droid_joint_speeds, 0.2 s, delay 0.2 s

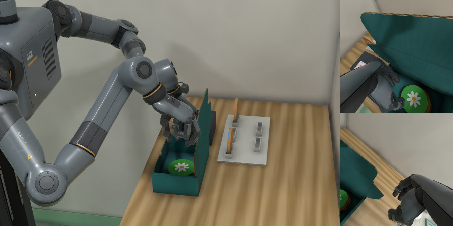R joints 31 32 -34 126 21 -105 54, 528 -102 1043, -5 0 -100, 100 -2 -5, 32, tips 17 23 123, 26 71 124, 6 71 124, -13 41 66. L joints 39 55 -59 122 43 -88 130, 507 116 910, -6 -45 -89, -55 -73 40, 36, tips 17 -20 124, 26 -73 125, 6 -73 125, -13 -40 67. Torso joints 706. Base. Camera 727 -1244 1781, -16 85 -50, 99 16 -4

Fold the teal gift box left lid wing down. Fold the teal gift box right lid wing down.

[0.13, -0.12, -0.06, -0.27, 0.01, 0.07, 0.03, 0.63, 0.000, 0.000, 0.000, 0.000, 0.000, 0.000, 0.000, 0.000, 0.000, 0.000, 0.000, 0.000, 0.13, 0.50, 0.14, 0.29, 0.24, 0.15, -0.73, 0.62, 0.000, 0.000, 0.000, 0.000, 0.000, 0.000, 0.000, 0.000, 0.000, 0.000, 0.000, 0.000, -0.001, 0.000, 0.000, 0.00]
